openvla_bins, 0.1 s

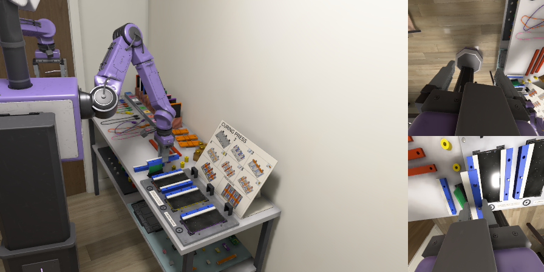R -182 94 1487, -9 87 49, 53 46 -71, 28. L -690 -264 1503, -9 87 48, 94 -8 32, 94. Base. Camera 923, 9 -87 -48

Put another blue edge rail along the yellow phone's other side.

141 137 114 128 128 128 0 128 128 128 128 128 128 255 128 128 128
